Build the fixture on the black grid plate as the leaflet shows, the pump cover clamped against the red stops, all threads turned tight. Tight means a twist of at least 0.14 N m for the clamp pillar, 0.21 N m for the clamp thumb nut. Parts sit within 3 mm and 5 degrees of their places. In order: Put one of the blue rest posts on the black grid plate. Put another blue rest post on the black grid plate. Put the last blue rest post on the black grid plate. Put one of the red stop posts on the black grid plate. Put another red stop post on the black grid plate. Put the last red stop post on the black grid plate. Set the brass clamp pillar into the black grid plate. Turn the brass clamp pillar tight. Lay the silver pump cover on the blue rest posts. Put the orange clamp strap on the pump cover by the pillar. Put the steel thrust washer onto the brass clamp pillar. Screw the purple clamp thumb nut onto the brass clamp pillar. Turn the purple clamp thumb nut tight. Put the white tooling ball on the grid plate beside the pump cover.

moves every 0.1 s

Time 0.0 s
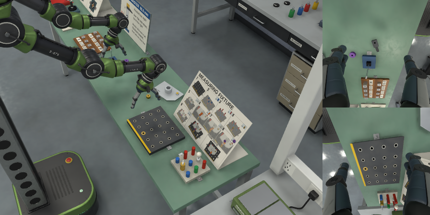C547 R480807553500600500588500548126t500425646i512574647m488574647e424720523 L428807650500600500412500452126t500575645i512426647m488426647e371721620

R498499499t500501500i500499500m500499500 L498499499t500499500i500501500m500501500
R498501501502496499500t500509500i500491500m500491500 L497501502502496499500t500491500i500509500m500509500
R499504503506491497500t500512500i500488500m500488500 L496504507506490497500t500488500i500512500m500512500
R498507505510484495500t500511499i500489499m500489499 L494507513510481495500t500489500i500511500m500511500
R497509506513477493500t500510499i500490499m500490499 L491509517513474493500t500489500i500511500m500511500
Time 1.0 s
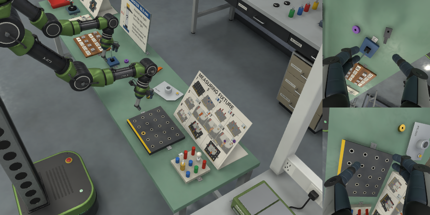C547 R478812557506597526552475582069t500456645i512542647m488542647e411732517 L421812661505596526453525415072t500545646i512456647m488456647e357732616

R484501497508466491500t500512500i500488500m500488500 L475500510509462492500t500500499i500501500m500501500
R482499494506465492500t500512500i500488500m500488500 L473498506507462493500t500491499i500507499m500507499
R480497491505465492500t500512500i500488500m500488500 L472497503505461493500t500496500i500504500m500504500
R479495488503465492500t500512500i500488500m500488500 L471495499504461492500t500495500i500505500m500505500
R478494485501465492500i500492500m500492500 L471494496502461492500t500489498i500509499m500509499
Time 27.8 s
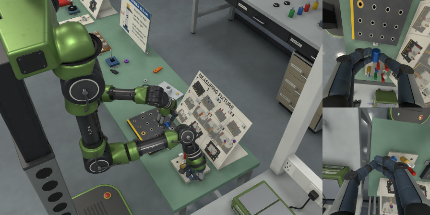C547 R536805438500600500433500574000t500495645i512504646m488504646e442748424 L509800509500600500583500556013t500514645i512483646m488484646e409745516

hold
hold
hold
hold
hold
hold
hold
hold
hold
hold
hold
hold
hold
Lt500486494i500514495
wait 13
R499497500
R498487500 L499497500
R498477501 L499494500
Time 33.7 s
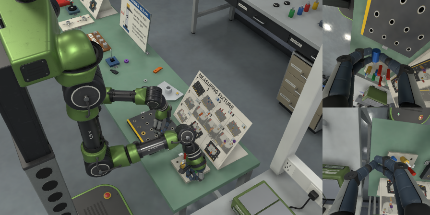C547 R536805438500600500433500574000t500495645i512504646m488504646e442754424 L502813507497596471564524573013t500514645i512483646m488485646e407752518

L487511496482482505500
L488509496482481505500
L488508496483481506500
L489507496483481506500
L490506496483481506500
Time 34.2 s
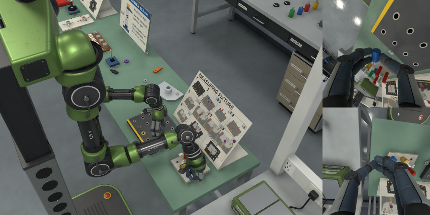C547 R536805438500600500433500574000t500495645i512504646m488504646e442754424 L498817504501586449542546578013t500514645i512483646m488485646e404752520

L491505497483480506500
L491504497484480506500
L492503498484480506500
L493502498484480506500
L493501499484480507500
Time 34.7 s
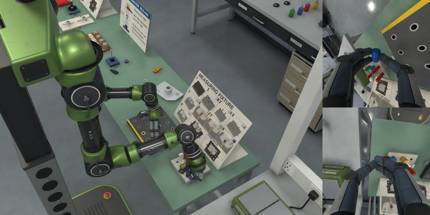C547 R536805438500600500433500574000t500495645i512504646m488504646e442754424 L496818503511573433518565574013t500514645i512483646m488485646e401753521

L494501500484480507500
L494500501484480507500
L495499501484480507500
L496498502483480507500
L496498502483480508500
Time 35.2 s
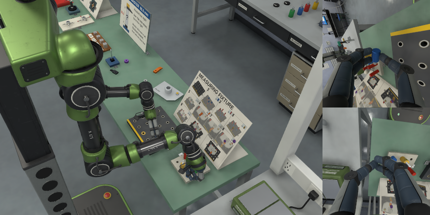C547 R536805438500600500433500574000t500495645i512504646m488504646e442754424 L494818503524559423493580559013t500514645i512483646m488485646e399753522

L496498503484480508500
L496497504484480508500
L497497505484480508500
L497496506484480508500
L498496506484481509500
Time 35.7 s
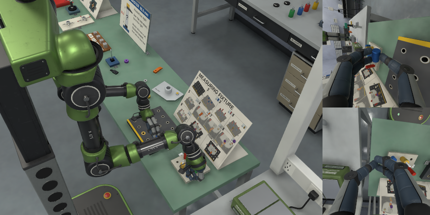C547 R536805438500600500433500574000t500495645i512504646m488504646e442754424 L494817504540545420471589536013t500514645i512483646m488485646e396753522

L497496507484481509500
L498496507484481509500
L497496508483481509500
L498496509483481509500
L498496510483481509500
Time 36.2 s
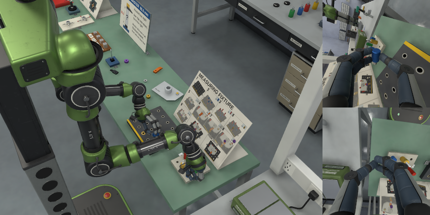C547 R536805438500600500433500574000t500495645i512504646m488504646e442754424 L493815507555534424454589506013t500514645i512483646m488485646e393754522

L497496511483482509500
L497496511483482509500
L497496511483482509500
L497496512483482509500
L497496513483482509500
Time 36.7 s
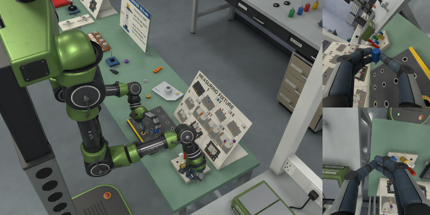C547 R536805438500600500433500574000t500495645i512504646m488504646e442754424 L493814511568526431447582478013t500514645i512483646m488485646e390754521

L496496513483483509500
L495497513482483509500
L495497513482484509500
L495497514482484509500
L495496514482484509500
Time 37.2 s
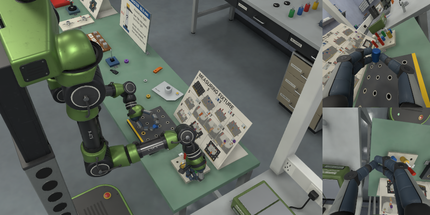C547 R536805438500600500433500574000t500495645i512504646m488504646e442754424 L492813517581520444446564445013t500514645i512483646m488485646e388754520

L495497514481484509500
L494497515481484509500t500486495i500515495
L493497515481485508500
L493497515481486508500
L492497514481486508500
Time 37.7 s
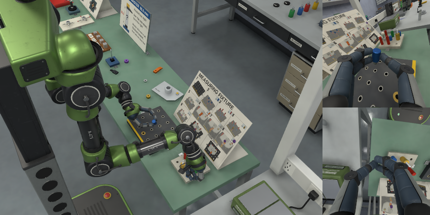C547 R536805438500600500433500574000t500495645i512504646m488504646e442754424 L490812523589517457454541421013t500515646i512484646m488485646e386754518

L492497514481486508500
L492497514480486507500
L492497514480487507500
L492498513481488506500
L492498512483489505500
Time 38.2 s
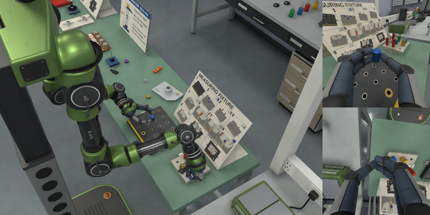C547 R536805438500600500433500574000t500495645i512504646m488504646e442754424 L488811529593517469466515407013t500515646i512485646m488486646e384754517

L493498510487491504500
L494498507490494503500t500484493i500513494m500512495
L496499504494496502500
L498499502
hold
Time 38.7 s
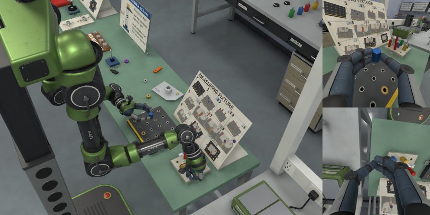C547 R536805438500600500433500574000t500495645i512504646m488504646e442754424 L486810532595517475474501403013t500515645i512484646m488485646e383753515

hold
hold
hold
hold
hold
L499500499
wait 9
L499511500
L499524500
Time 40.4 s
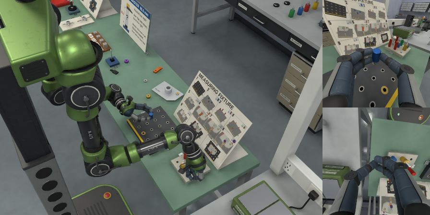C547 R536805438500600500433500574000t500495645i512504646m488504646e442754424 L486812532595517475475501403013t500515645i512484646m488485646e383753515

L499534500
L499539500i500513495m500511496
L499540499
L498538499
L498528499
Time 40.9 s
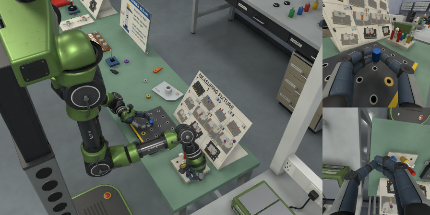C547 R536805438500600500433500574000t500495645i512504646m488504646e442754424 L486826532595517475475500403013t500515645i512484646m488485646e392754523

hold
hold
hold
L499500499
hold
R499500500
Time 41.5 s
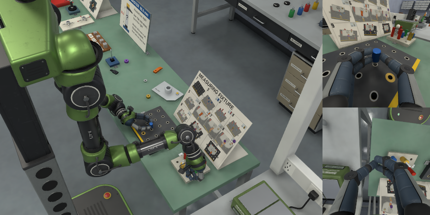C547 R536805438500600500433500574000t500495645i512504646m488504646e442754424 L486829532595517475475501403013t500515645i512484646m488485646e395753526

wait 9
L500500500500500501500
L500500500499500504500
L501501499
L500503499500500503500
L500504500500500502500
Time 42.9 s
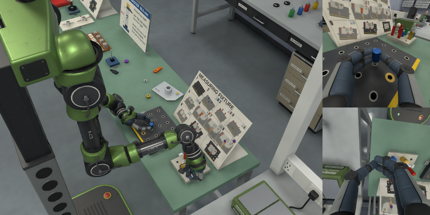C547 R536805438500600500433500574000t500495645i512504646m488504646e442754424 L486830532595520475475499403013t500515645i512484646m488485646e395753526

L500505500
R499499500 L500506500
L499506500
L499506500
L499506500
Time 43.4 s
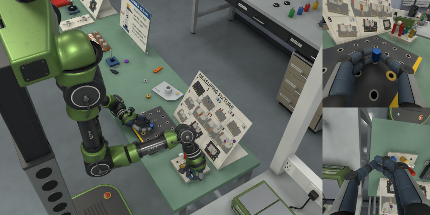C547 R536805438500600500433500574000t500495645i512504646m488504646e442754424 L486832532594521475475499403013t500515645i512484646m488485646e397753528

L499505500
L499506499
hold
L499499500
hold
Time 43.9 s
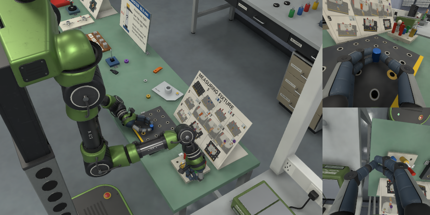C547 R536805438500600500433500574000t500495645i512504646m488504646e442754424 L486833532595521475475499403013t500515645i512484646m488485646e399753529

hold
hold
hold
hold
Lt500486494i500511496m500509497
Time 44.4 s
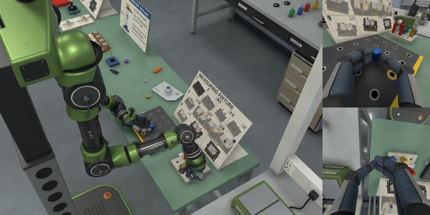C547 R536805438500600500433500574000t500495645i512504646m488504646e442754424 L486833532594521475475499403013t500515645i512484646m488485646e398753529

Lt500488495i500509497m500507498
L499500499t500493498i500505499m500504499
Lt500499500i500501500m500501500
Lt500501500i500499500m500499500
Lt500502499i500498499m500498499
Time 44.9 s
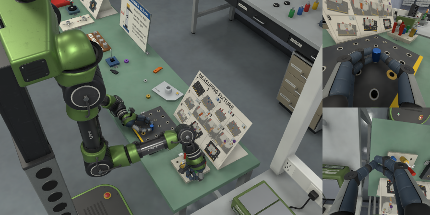C547 R536805438500600500433500574000t500495645i512504646m488504646e442754424 L486833532594521475475499403016t500517646i512483647m488485646e398753529

Lt500503499i500497499m500496499
Lt500508500i500493500m500492500
Li500495500m500490501
Lm500490501
Li500499501m500491502
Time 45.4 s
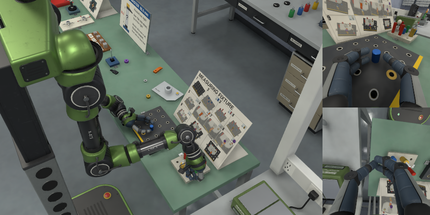C547 R536805438500600500433500574000t500495645i512504646m488504646e442754424 L486833532594521475475499403030t500525646i512477646m488477645e398753529

Lm500493502
L499495500m500494502
L500484501m500495501
L500473500
L499465500m500503500
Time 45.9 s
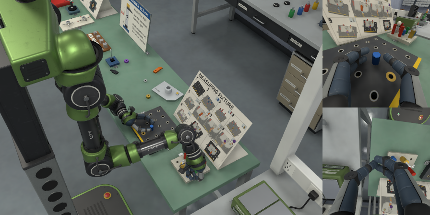C547 R536805438500600500433500574000t500495645i512504646m488504646e442754424 L486830532594522475475499403035t500525646i512476647m488470647e395753526

L498462499m500505500
L498461499m500505499
L499461499
L499462500
L499467499
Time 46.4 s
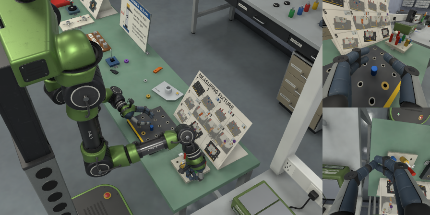C547 R536805438500600500433500574000t500495645i512504646m488504646e442754424 L486816532594522475475499403032t500525646i512476647m488476646e385754517

L499477500
hold
hold
hold
hold
hold
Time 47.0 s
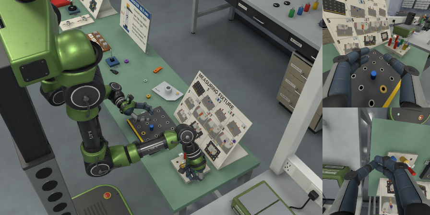C547 R536805438500600500433500574000t500495645i512504646m488504646e442754424 L486810532594521475475499403032t500525646i512476647m488476646e382753515

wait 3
L500500496504503498500
L501500493509506497500
L503501489515509496500
L503501487518512495500
L503502486520514494500
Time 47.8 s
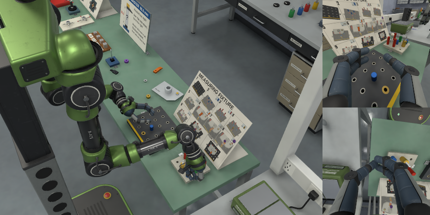C547 R536805438500600500433500574000t500495645i512504646m488504646e442754424 L487810530593521471469509405032t500525646i512476647m488476646e382753515

L502502485521515493500
L502502485521516493500
L501501485521516492500
L501501486521516492500
L500502486521516492500
